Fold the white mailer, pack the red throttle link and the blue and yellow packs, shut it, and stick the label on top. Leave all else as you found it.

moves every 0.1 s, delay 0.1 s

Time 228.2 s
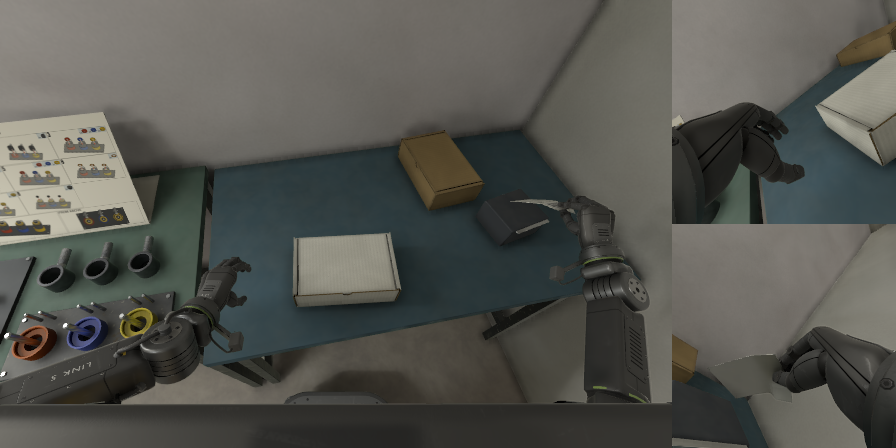C555 R626624351506550586504413550000t513534604i518542605m504542605r490540602l477540591e587612239 L452640315519591536496537407047t513491605i518430606m504431605r490430603l477429592e381584242 E500556

R498498500e481508512 Lt500498500i500501500m500501500r500502500l500501500
R487491509499495499500e493503510 L502500503499506501500m499500500r500504500l500504500
R472481520498489497500e509496509 L506499509498513503500t500493500i500503500m500502500
R459476527496484495500e521490507 L508498513497518505500t500497500i500504500m500504500
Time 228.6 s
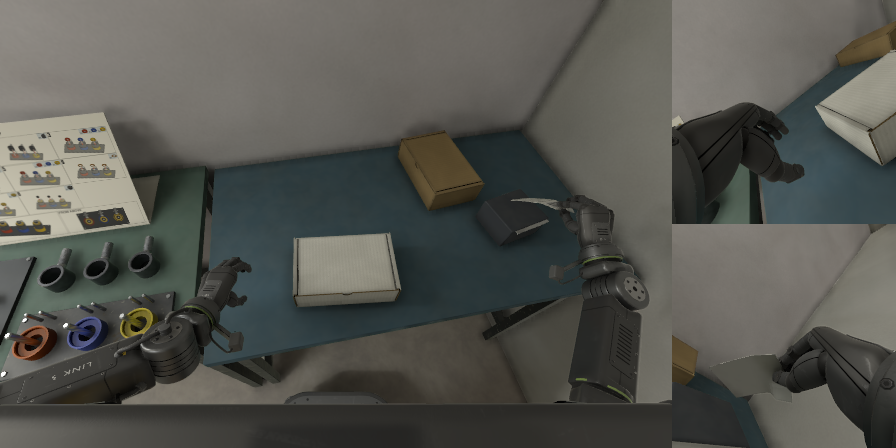C555 R625624352505550586503414550000t513534604i518542605m504542605r490540602l477540591e582615242 L453641315519591535494537407046t513489605i518431606m504431605r490432603l477431592e381584242 E500556

R452476528495482494500e528485507 L509496515497520506500t500497500i500502500m500502500
R448480525492482494500e533481507 L508496516497521505500t500501500i500501500m500502500
R445484522489483493500r501497499 L508495516497521505500
R443489517486486491500 L508495515497521505500
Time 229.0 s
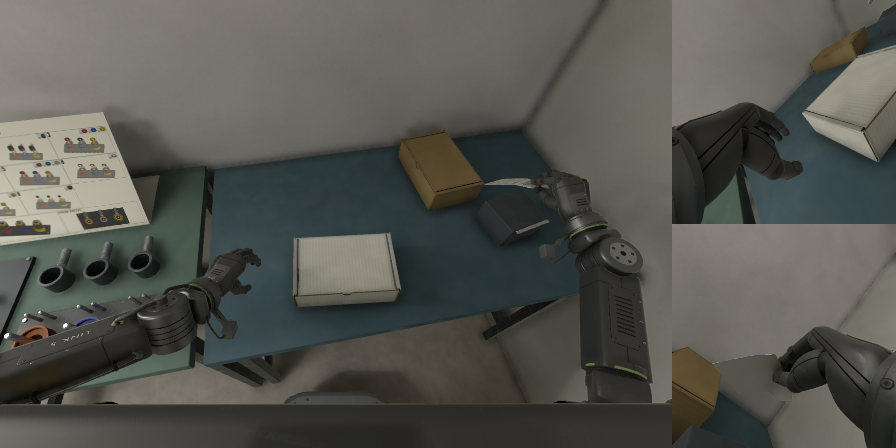C555 R609616362491556582486417555000t513534604i518542605m504542605r490540602l477540591e591610245 L456640320520594527470532410039t513486605i518434606m503434605r490434603l477433592e379581250 E500556

R442494514484489489500 L507495515497521505500
R450500507486493489500e549448518 L506495514497518504500
R459503501489495491500 L505496512498515503500
R465503499491498492500 L505497509498513503500
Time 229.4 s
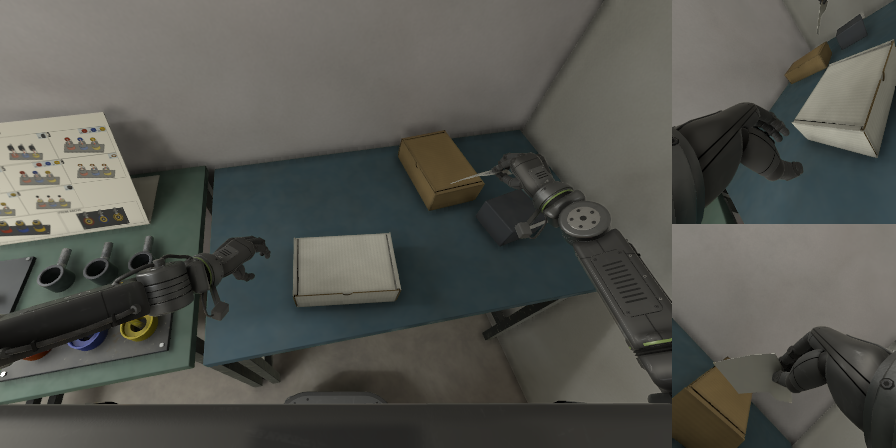C555 R589614368489571569469431566000t513533604i518542605m504542605r490539602l477540591e609594249 L459639326520596518446527420040t513487605i518434606m503435605r490434603l477433592e379576260 E500556

R463504499490500492500 L505497508498513503500
R456507497489505489500i499491497m500499500 L506496511497515504500
R449511494490509488500 L507496514497518505500
R444511489493515488500 L508496516497520505500
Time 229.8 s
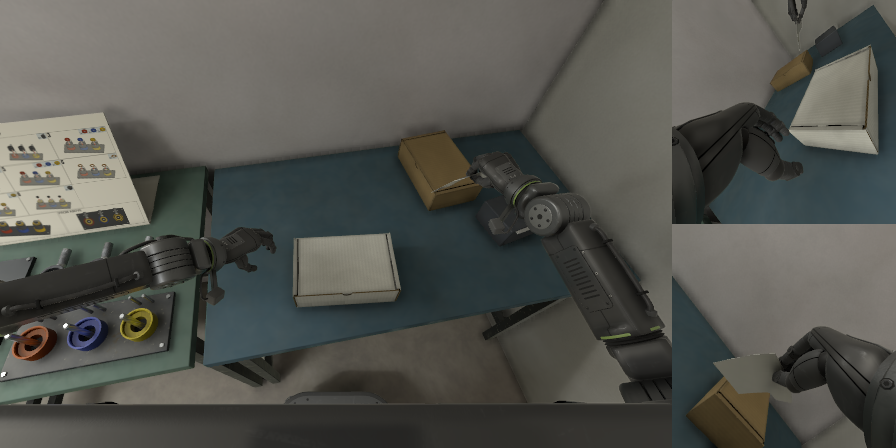C555 R575617368496580559462444573000t513534604i519542606m504542605r490539602l477540591e600602253 L461638329519597512432522430040t513487605i518434606m503435605r490434603l477433592e380571269 E500556

R444508484498519491500 L509496516497521505500
R446505478503521495500e416533482 L508496516497521506500
R448503474507521498500e429522475 L509496515497521506500e520477539
R451503472510519501500e442513470 L511496514497521506500e521490531
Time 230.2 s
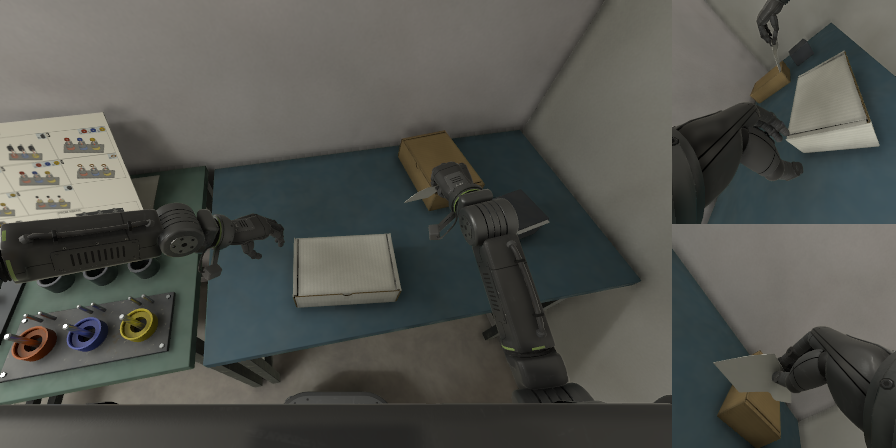C555 R556620363517583554473452583000t513533604i519542605m504542605r490539602l477540591e572618251 L464638335514599504415515449040t513487605i518434606m503435605r490434603l477433592e385561283 E500556

R453502470513517503500e450507467 L515497513497521505500e521501525
R455501469515515505500e457503466 L517499510497521505500
R455501467516514506500e465500467 L517502508497521505500
R454503466517512507500e477498472 L518504506497521505500
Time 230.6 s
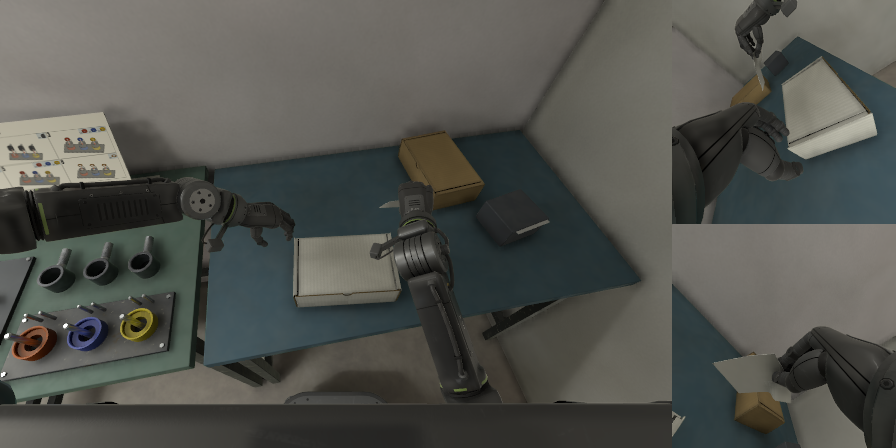C555 R539621353527575560493439579000t513533604i519542605m504542605r490539602l477540591e552621239 L468637340508600498404507472040t513487605i518434606m503435605r490434603l477433592e393560294 E500556

R453504464517510508500e492498481 L516504504497518505500
R452504463518507508500e506500493 L511502502498512503500
R451504461519504507500e514501505
R451505461519501506500e510501508 L502500499
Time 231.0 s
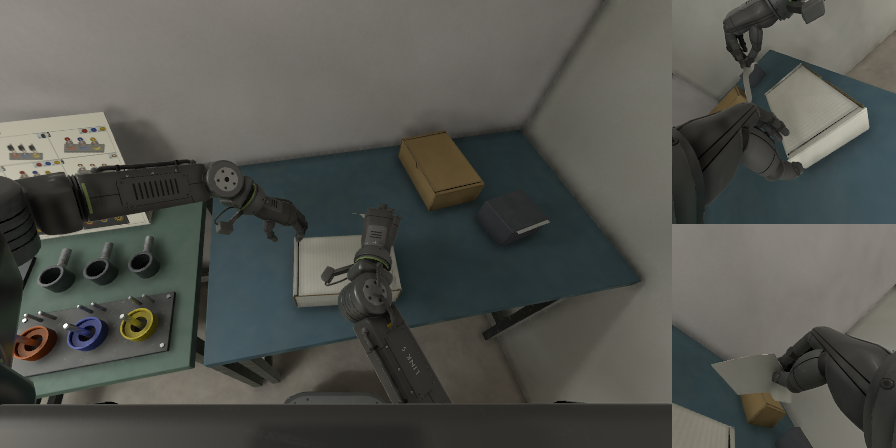C555 R521622341529565571510425565000t513533604i519542605m504542605r490539602l477540591e547620231 L473638341501600493400501494040t513487605i518434606m503435605r490434603l477433592e401562300 E500556

R456506465517499505500
R472504477
R489502490505499501500r500497498
R499501498
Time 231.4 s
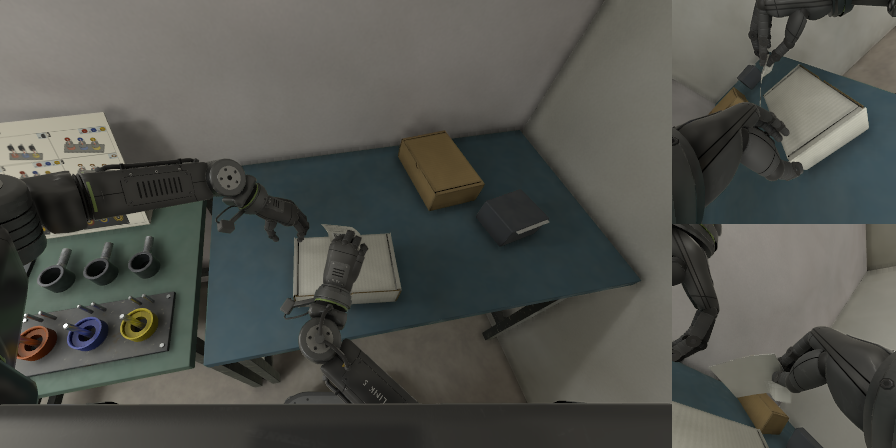C555 R505623330526550582515414548000t513533604i519542605m504542605r490539602l477540591e549621233 L473639342501600493400500496040t513487605i518434606m503435605r490434603l477433592e402563301 E500556

Ri497491496
R502500499t500510497
hold
hold
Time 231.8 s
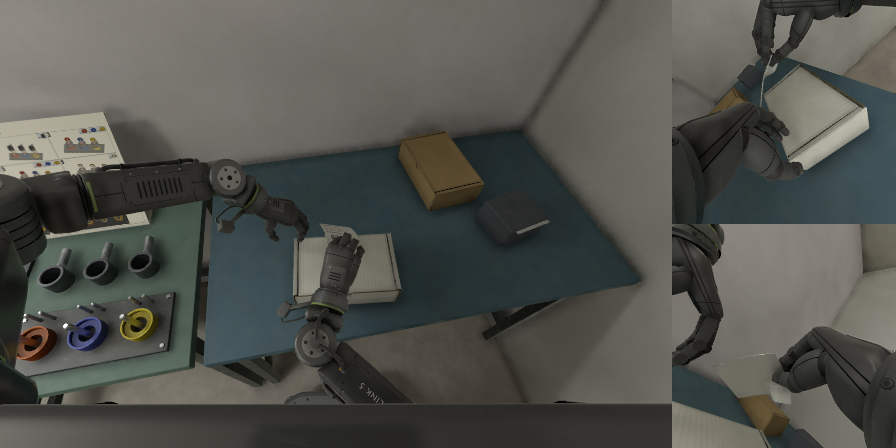C555 R504623329526549583515413547000t513533604i517542605m504542605r490538601l477540591e548621233 L473639342501600493400500496040t513487605i518434606m503435605r490434603l477433592e402563300 E500556

R502500499
R503500499
hold
hold
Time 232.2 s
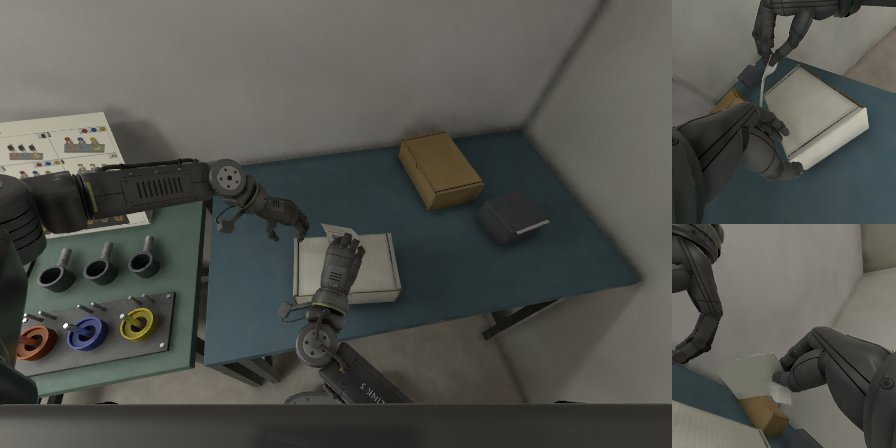C555 R505623329526549583515413547000t512533604i516542605m504542605r490538601l477540591e549621233 L473639342501600493400500496040t513487605i518434606m503435605r490434603l477433592e402563301 E500556

hold
R502513500
R502525500
R503529497
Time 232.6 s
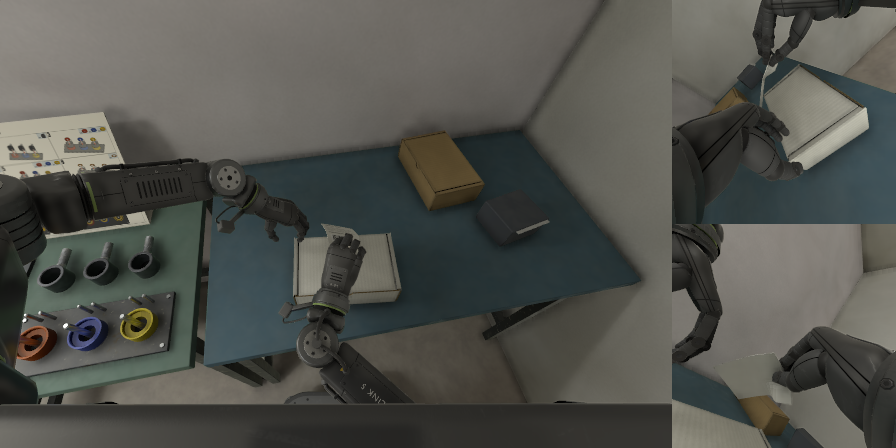C555 R505625329526549583515413547000t512533604i516542605m504542605r490538601l477540591e549621233 L473639342501600493400500496040t513487605i518434606m503435605r490434603l477433592e402563301 E500556

R503525494 L504500499
R503520488 L523501500
R502518484499500500500 L544504500
R502517483 L559507501
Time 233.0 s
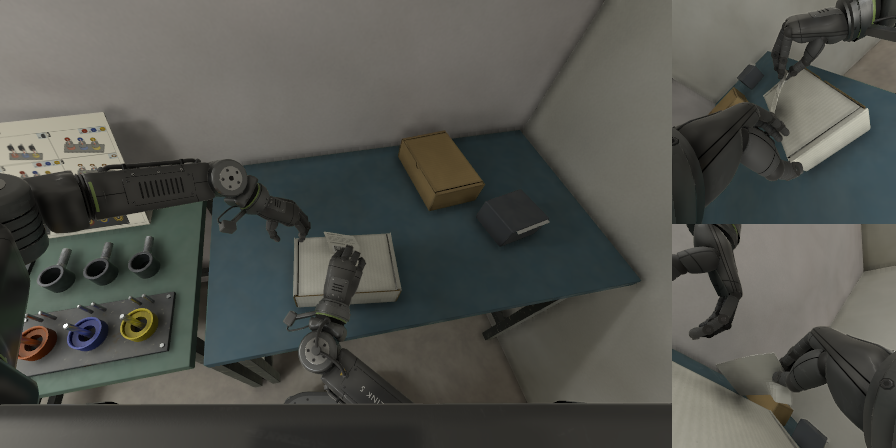C555 R506634328526549583515413547000t512533604i516542605m504542605r490538601l477540591e550621234 L476639342501600493400500496040t513487605i518434606m503435605r490434603l477433592e403563301 E500556

R502517485 L564511500e546507523
R501517488 L560513498
R501517491t500510496 L551515497
R501516493 L533517497
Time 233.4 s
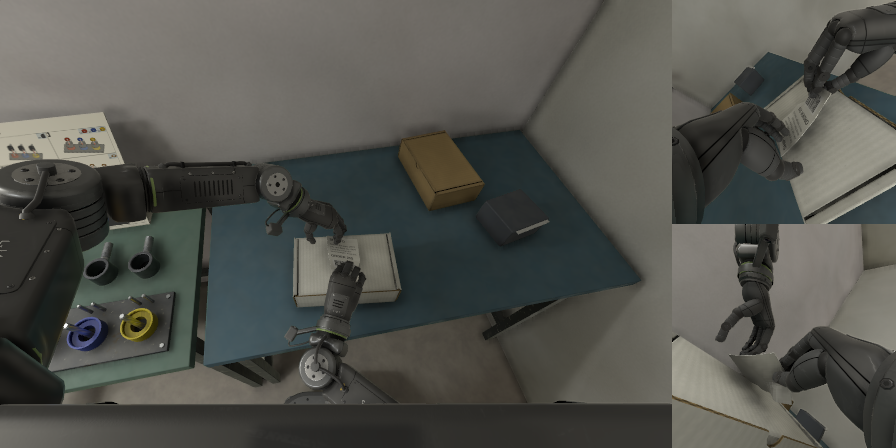C555 R506641322526550583515413548000t512533604i516542605m504542605r490538601l477540591e551621231 L497643342500600492400500496040t513487605i518434606m503435605r490434603l477433592e418566309 E500556

R500513494e495500497 L517519497
R500508496e495500497 L505517498
R500504498e496500498 L501512499
Rt499512496i501492497r500499500 L499510499
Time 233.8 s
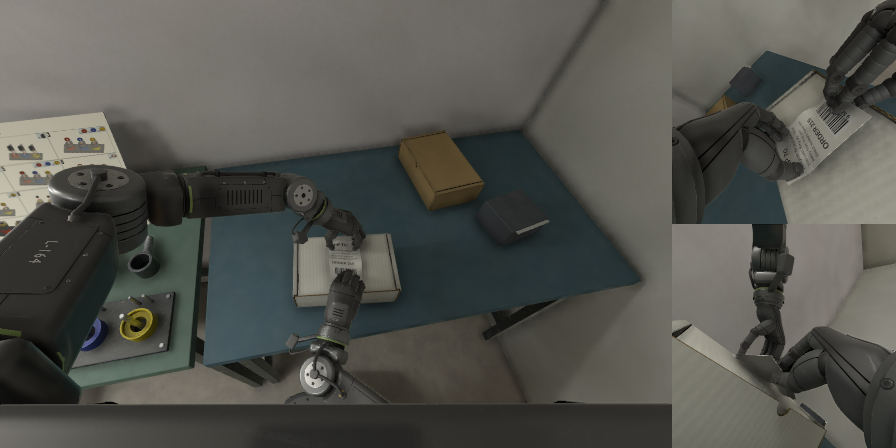C555 R506646321526550583515413548000t513532604i516542605m504542605r490538601l477540591e550621231 L505648341501600493400500496041t513488605i518434606m504435605r490434603l477433592e427570311 E500556

hold
Lt499498500
Rr501497499 Lt499497500
Lt499496500i500502500
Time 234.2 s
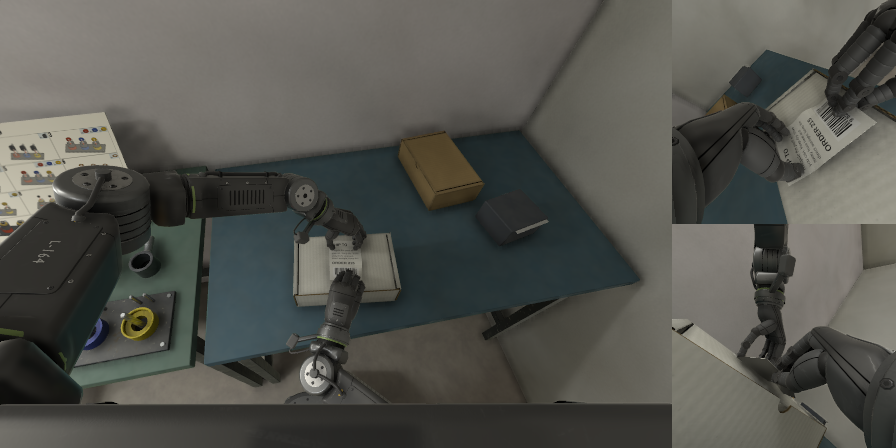C555 R506646321526550583515413548000t513532604i519542605m504543606r489539602l477540591e549621232 L506649342500600494400500495041t513489604i518434606m504435604r490434603l477433592e428571312 E500556

Lt500491499i500505499m500501501
Lt500488499i500506499m500502501
Rt499509497i499495498r500498499
R501498501t500503499i499498499m500499500r500499500 Lt500490499i500501500
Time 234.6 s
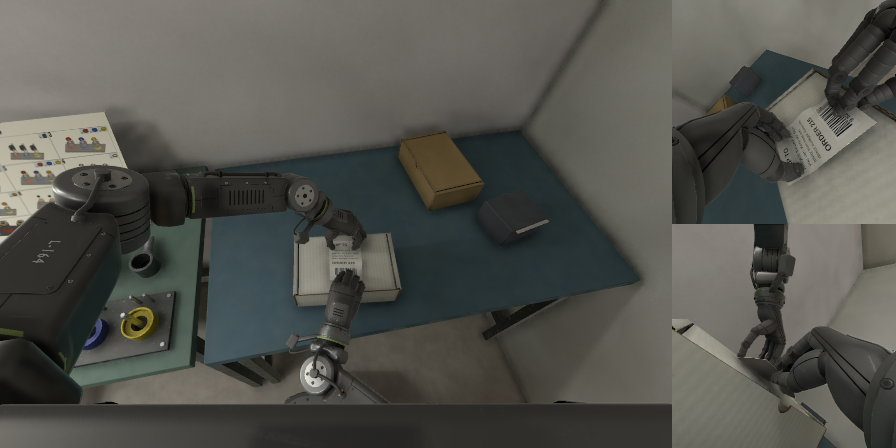C555 R506646321526550583515413548000t513532605i519541605m504543606r490539602l477540591e549621232 L506649342500600494400500496039t514488604i518439605m504434604r490434603l477433592e428571312 E500556

R501496503t500499500i500501500m500501500r500501500 Lt499492499i500498500
R502495503t500499500i500501500m500502500r500502500l500502500 Lt499494500m499502501
R502495503m500501500r500501500l500501500 Lt499495500i500497501
R502497503t500499500i500501500m500501500r500501500l500502500 Lt499496500m500501501
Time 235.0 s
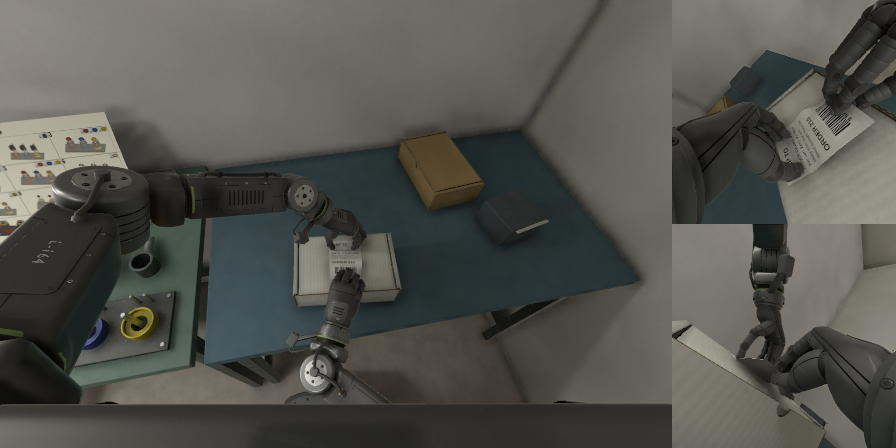C555 R506645322526550583515413548000t513531605i519542605m504543606r490540602l477540591e550621232 L506649342501600494400500496039t513488604i518438605m504434604r490434603l477433592e427571312 E500556

R501497503t499497500i500503500m500503500r500503500l500503500
R501498502t499491500i500511501m500510500r500511500l499511500
R501498501t499487499i500514500m500510499r500515500l499514501 Lt499496500i500499500
R501499499t499487499i499510500m500509500l500512500 Lt499497500
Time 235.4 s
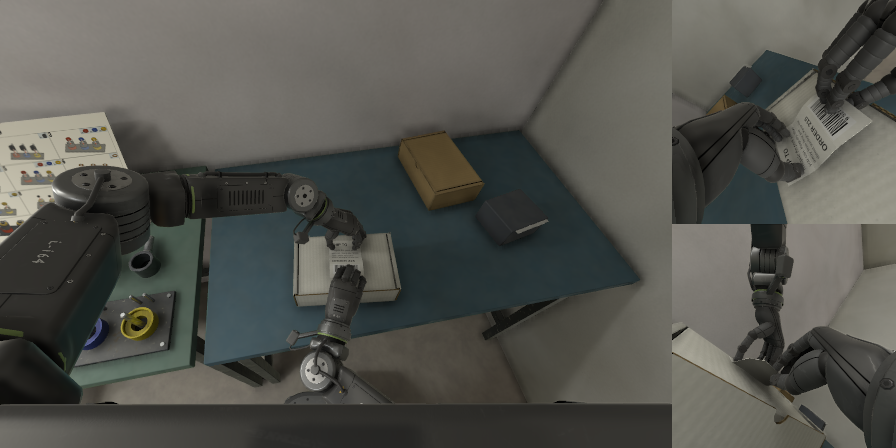C555 R506644323526550583515413548007t513527605i519546605m504548606r489544602l476545591e550621232 L506649342501600494400500495040t513489604i518436606m504435604r490434603l477433592e427571312 E500556

R501500497t499491499r500507500l501507500
R501500493t498495499l501504500 Lt499496500
R501499489 Lt499494500i500501500
R500499486t497499499 Lt499493500
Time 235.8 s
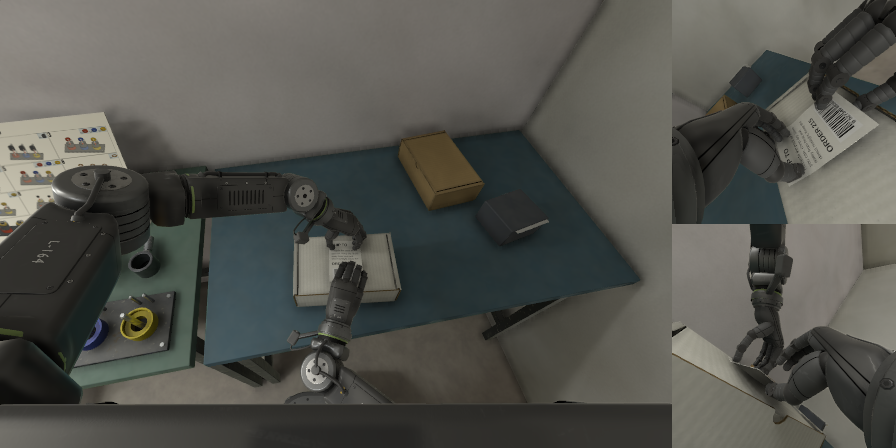C555 R506644322526550583515413548028t515516604i518556605m504556605r489557602l477557592e550621231 L506649342500600494400500496041t514489604i518436606m504435604r490434603l477433592e427570311 E500556

R500499483t496500500
R500499482t495500500 Lt497495500
R501499480t496496500i500505500m500505500r500505500l500506500e501497482 L498508500i499500500
R505499477t500493501i500511500m500511500r500510500l500510500e504496478 L498501499t497498500i500499500
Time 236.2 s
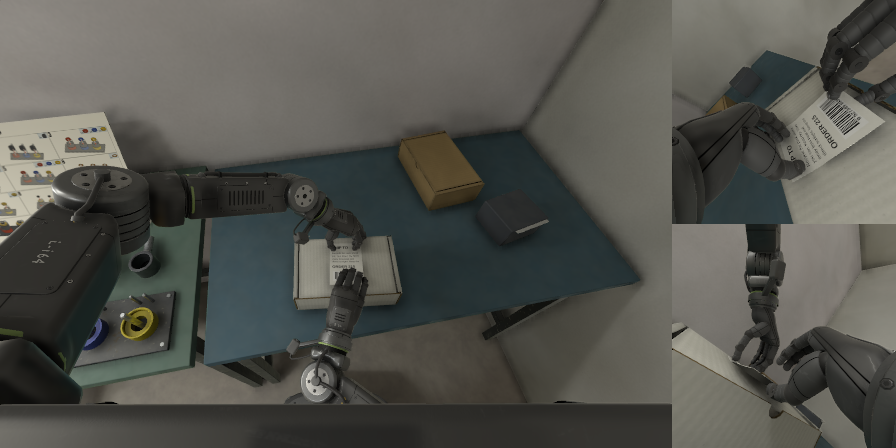C555 R506643317526550583515413548028t512516604i518556605m504557605r489557602l477558592e551620228 L506649342501600493400500496037t516486604i518437606m504436604r490434603l477433592e427571312 E500556

R509498471t501488501i500515500m500514500r500511500l500515500e506493470 L498493499
R515495466t502485500i500517500m500516500r500514501l500516498e511490464 L499490493t497499500
R522491462t501484500i500517500m500517500r500515500l500514495e519487464 L501489485t499502500i500499499m500499500
R534486461t501485498i500514499m500518499r500519500l500511495e532483464 L501494475i500499500
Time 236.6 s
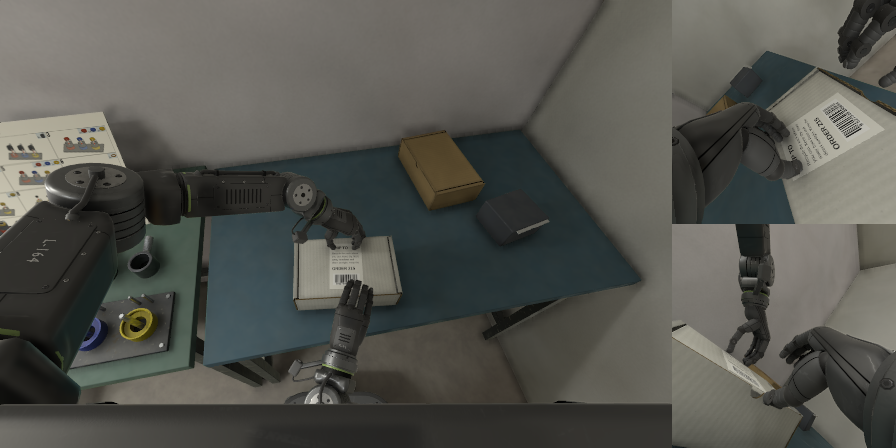C555 R509643307526550582515414548055t512504605i518573606m504572606r489570603l476575592e553618217 L505647340501600493400500496036t513485604i518436606m504435605r490434603l477433592e426569310 E500556

R542483464m500512499r500512499l500508496e534478462 L502500471
R533487476t500496499i500506499r500508499e523482471 L501510478
Rm500502500l500504498 L501516489
R505499498 L500515497
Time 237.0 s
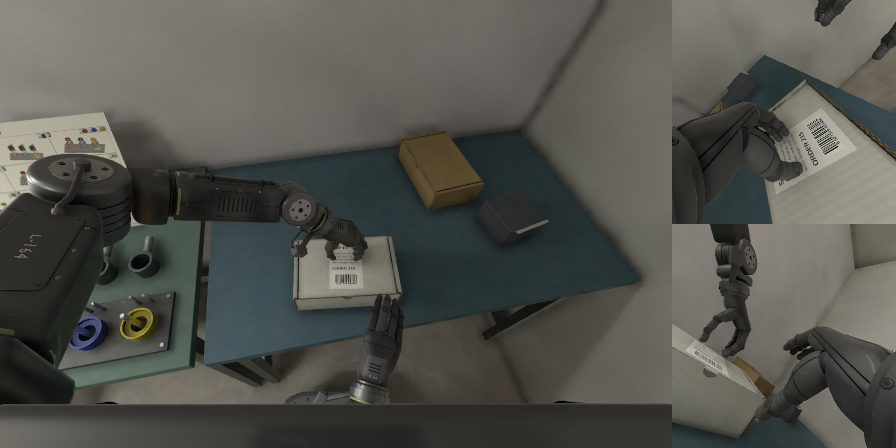C555 R521638295525551583515414548081t513490603i518587605m504589605r489588602l477586587e564611204 L505647333501600493400500495039t513486604i518435606m504434605r490434603l477433592e423566311 E500556

Rr500501500
L499505499
L499501500m499499502
L499494500r500500499
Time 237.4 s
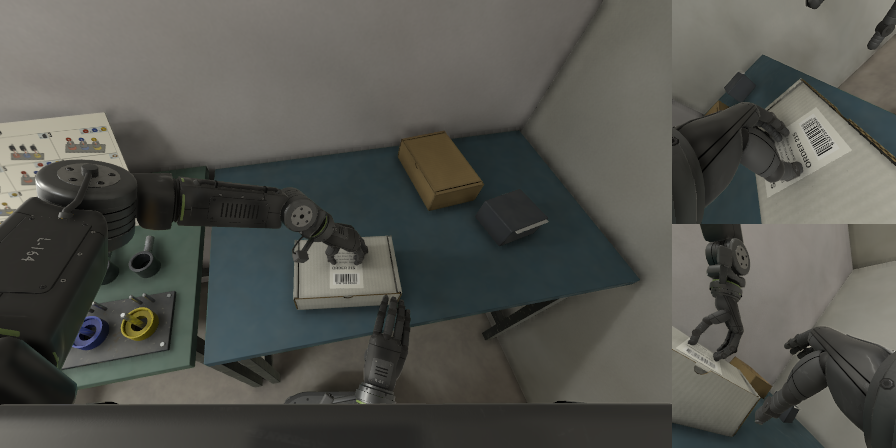C555 R522637294526550583515413548081t513489603i518589604m504590605r489590602l477588586e565611204 L506649332501600494400501496039t513487604i518435606m504435604r490434602l477433592e424568312 E500556

L499487497
L500487484e496483504
L501493471m500501500
L502502471r500500501
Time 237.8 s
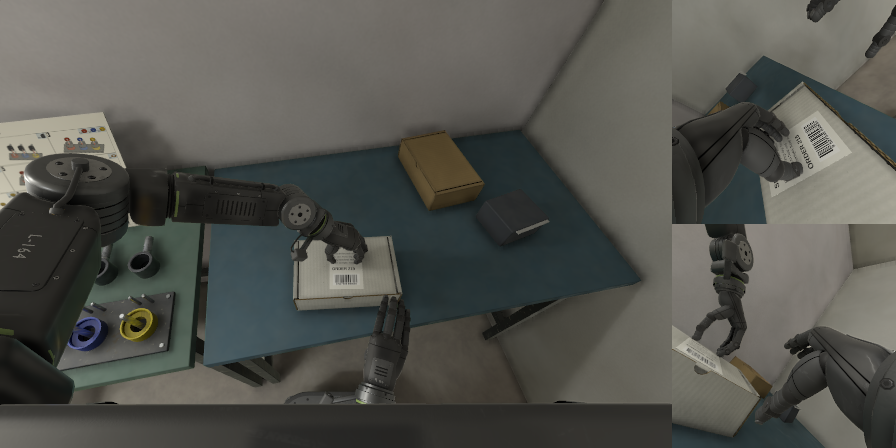C555 R522637294526550583515413548081t513489603i518589604m504590605r489590602l477588586e564610203 L506646330501600493400500496040t513487604i518435606m503434606r490434602l477433592e423565311 E500556

L502508480
L501514490m500500499
L500517496
L500513498
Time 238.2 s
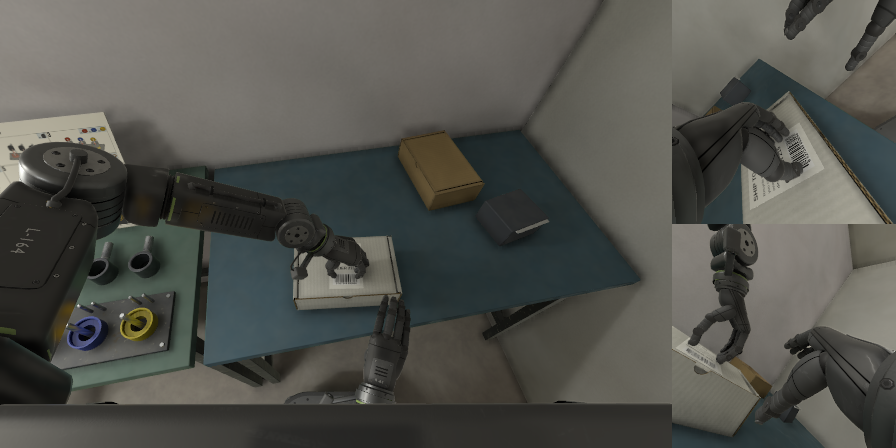C555 R522637294526550583515413548081t513489603i518589604m504590605r489590602l477588586e564610203 L506648323501600493400500495039t513487604i518435606m503435606r490434602l477433592e423563312 E500556

hold
Lm500498502
hold
Lt500499501r500500499
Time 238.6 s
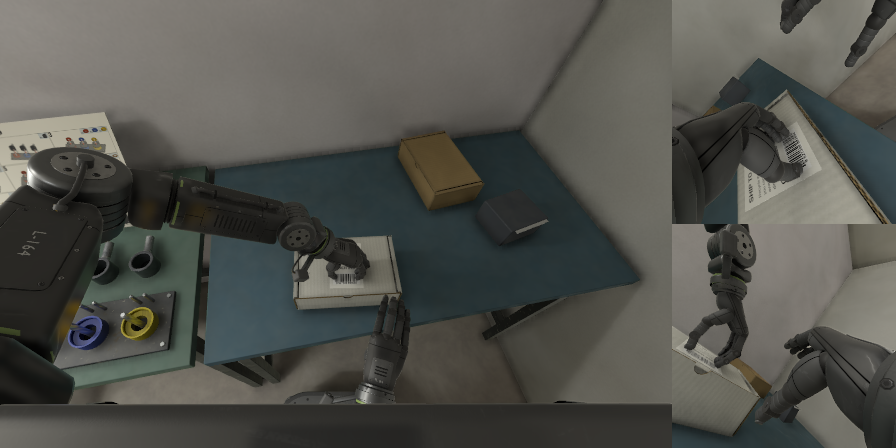C555 R522637295526550583515413548081t513489603i518589604m504590605r489590602l477588586e564611204 L506649323501600494400501495039t512487604i518435605m503436604r489434602l477433592e423565313 E500556

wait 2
Lm501497503
Lr500500501
R499500502 Lm501496503
hold
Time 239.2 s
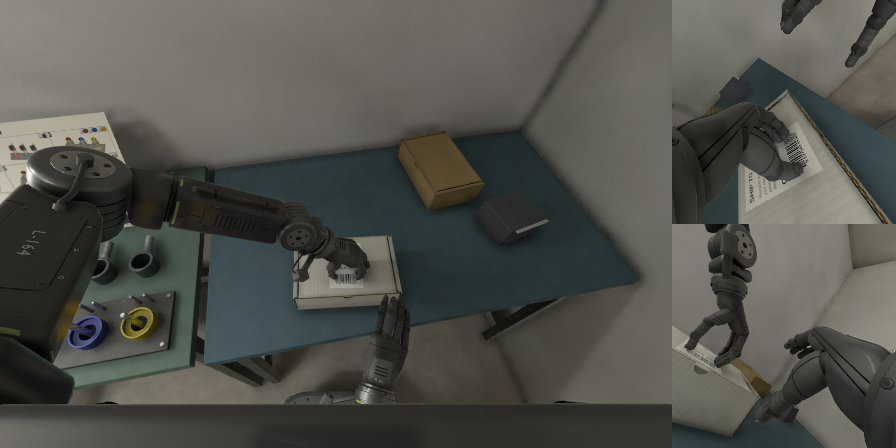C555 R522637295526550583515413548081t513489603i518589604m504590605r489590602l477588586e564611204 L506649323501600494400501495039t513487605i518435606m503436605r489434602l477433592e423564313 E500556

R500500502
Lm500495503
hold
Lm500494503
Lt500498500
L499505499
L499499499t499500500i500499500m500492503r500499500l500498500
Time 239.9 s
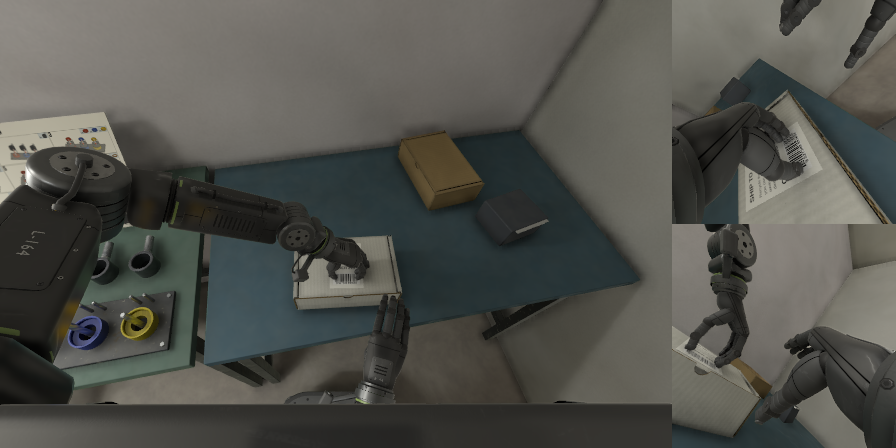C555 R522637295526550583515413548081t513489603i518589604m504590605r489590602l477588586e564611204 L506649323501600494400501495039t513487605i518435606m503436605r490434603l477433592e423564313 E500556

L499492499t499506500i500493500m501485502r500493500l500493500
R500500500 L499484499t500513500i500488500m501480501r500488500l500491499e496486502
L490470499t500517500i500484500m500480498r500485499l500489497e486477500
L478458499t501518499i500484499m499487498r500486499l500489496e473469495
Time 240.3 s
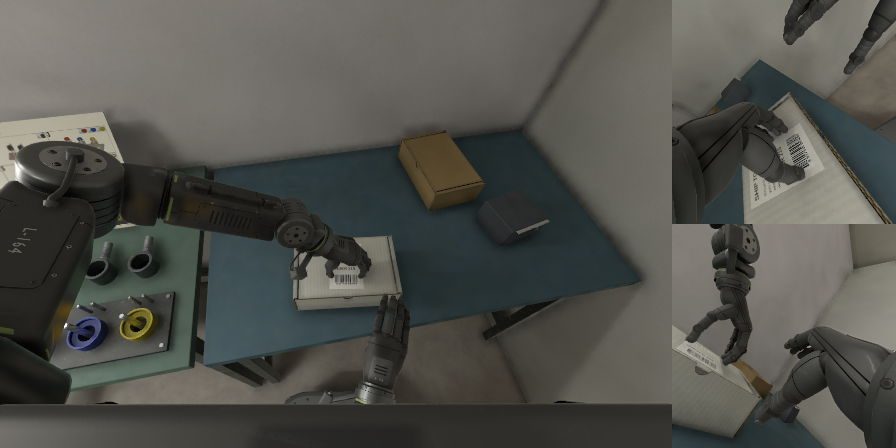C555 R522637295526550583515413548081t513489603i518589604m504590605r489590602l477588586e564611203 L506645322501600493400501495061t512495605i518425606m504419607r489425603l477424591e422562312 E500556

L464458500i500489498m499494498r500488500l500491496
L456467500m500499500r500492500l500493496
L447479500
L441487499
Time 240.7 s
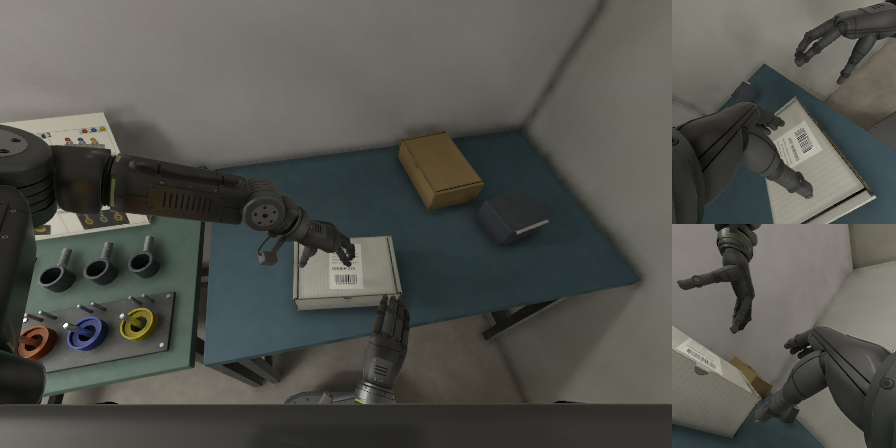C555 R522637295526550583515413548081t513489603i518589604m504590605r489590602l477588586e564611203 L493632323501600493400501495080t513509604i518414605m503410605r489410602l477414587e410553308 E500556

L454493499
L475497499l499498499
L492500499
Le501498501
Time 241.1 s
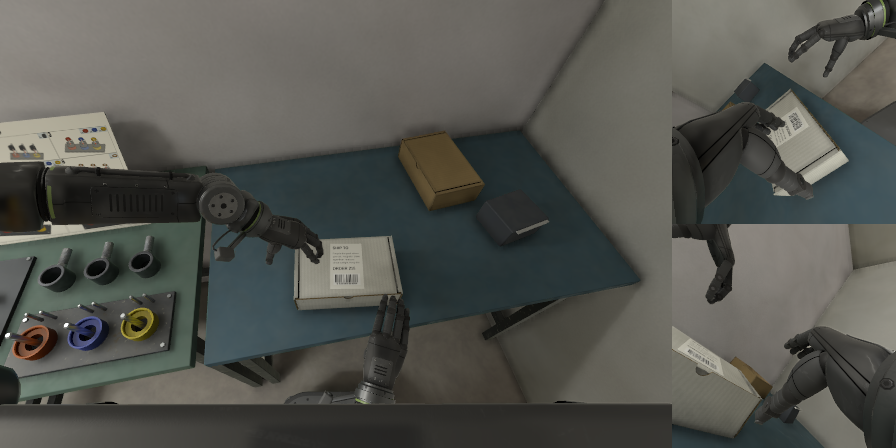C555 R522637295526550583514413548081t513489603i518589604m504590605r489590602l477588586e565611204 L479630323501600493400501495080t513510603i518415605m504410606r489410602l477413586e397552299 E500556

L501500499
hold
hold
hold
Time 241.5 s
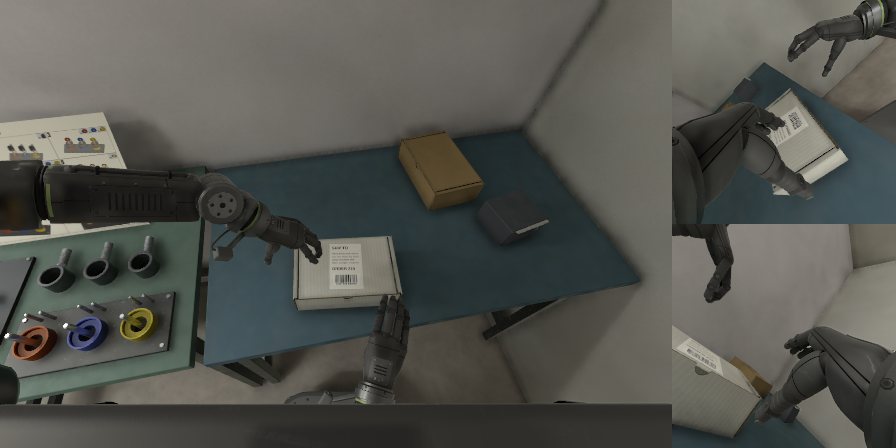C555 R522637295526550583515413548081t513489603i518589604m504590605r489590602l477588586e564611203 L478630323501600493400500496080t513510603i518415605m504410606r489410602l476412586e396551299 E500556

hold
L501500500
R501499498
hold
hold
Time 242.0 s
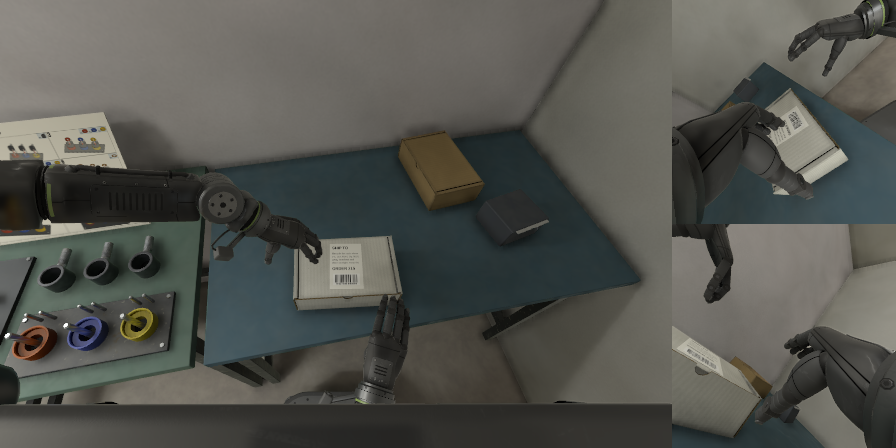C555 R522637294526550583515413548081t513489603i518589604m504590605r489590602l477588586e564611203 L479630323501600493400500496080t513510603i518415605m504410606r489410602l476412586e397552299 E500556

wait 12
Li500497499
hold
hold
hold
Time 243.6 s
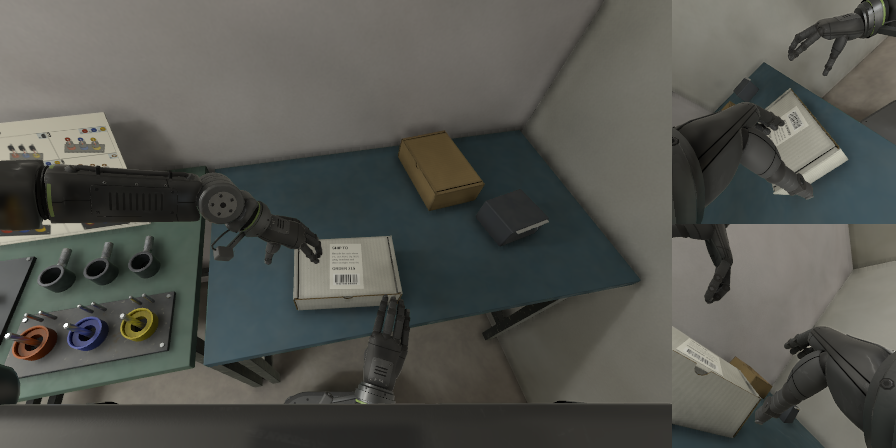C555 R522637294526550583515413548081t513489603i518589604m504590605r489590602l477588586e564611203 L479630323501600493400500496080t513510603i518413605m504410606r489410602l476412586e397552299 E500556

hold
hold
hold
hold
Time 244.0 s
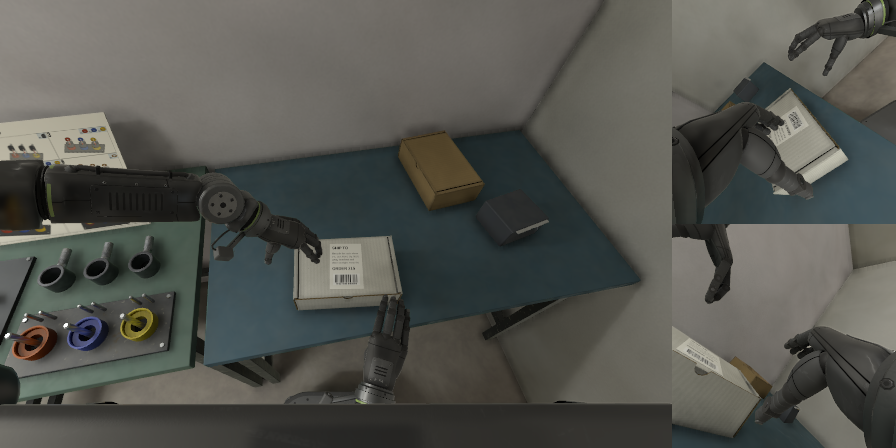C555 R522637294526550583515413548081t513489603i518589604m504590605r489590602l477588586e564611203 L479630323501600493400500496080t513510603i518412605m504410606r489410602l476412586e397552299 E500556

hold
hold
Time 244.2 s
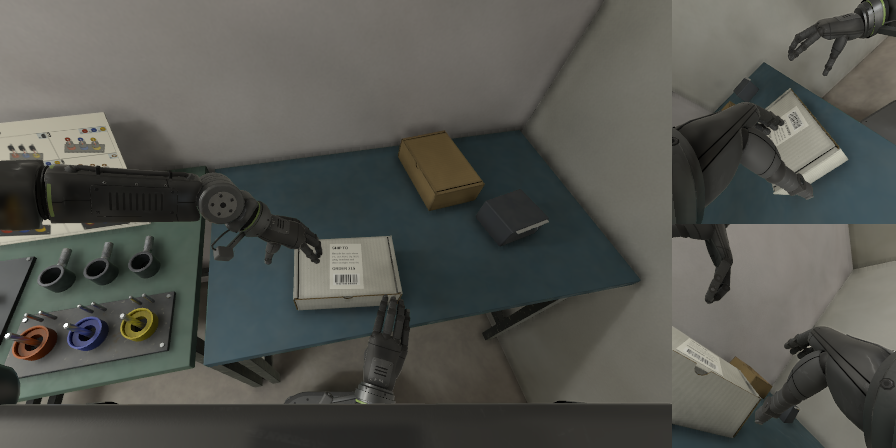C555 R522637294526550583515413548081t513489603i518589604m504590605r489590602l477588586e564611203 L479630323501600493400500496080t513510603i518412605m504410606r489410602l476412586e397552299 E500556

hold
hold
hold
hold
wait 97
done
